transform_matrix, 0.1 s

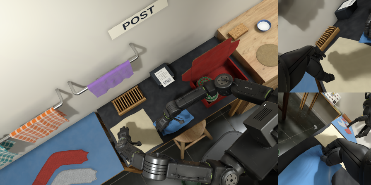R 468 226 13, 0 2 -100, 12 99 2, 0, tips 14 38 102, 18 50 105, 3 50 104, -11 46 102, -23 48 92. L 561 408 98, 0 0 -100, -91 42 0, 59, tips 13 -4 104, 18 -75 105, 3 -75 105, -11 -76 102, -23 -77 91. Base. Camera 138 340 1502, 38 -10 -92, -67 -72 -19
right matrix: -0.993 0.122 0.001 0.468 0.122 0.992 0.023 0.226 0.002 0.023 -1.000 0.013; gripper: 0.000; thumb: 0.014 0.038 0.102; index: 0.018 0.050 0.105; middle: 0.003 0.050 0.104; ring: -0.011 0.046 0.102; little: -0.023 0.048 0.092
left matrix: -0.425 -0.905 0.000 0.561 -0.905 0.425 -0.001 0.408 0.001 0.000 -1.000 0.098; gripper: 0.059; thumb: 0.013 -0.004 0.104; index: 0.018 -0.075 0.105; middle: 0.003 -0.075 0.105; ring: -0.011 -0.076 0.102; little: -0.023 -0.077 0.091
base: 0.000 0.000 0.000

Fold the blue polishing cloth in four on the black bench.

right matrix: -0.992 0.122 -0.001 0.467 0.122 0.992 0.020 0.226 0.003 0.020 -1.000 0.014; thumb: 0.015 0.055 0.093; index: 0.017 0.037 0.100; middle: 0.004 0.044 0.102; little: -0.023 0.047 0.092
left matrix: -0.425 -0.905 0.000 0.561 -0.905 0.425 -0.001 0.408 0.001 0.000 -1.000 0.097; thumb: 0.013 -0.003 0.104; ring: -0.010 -0.076 0.102; little: -0.023 -0.078 0.091
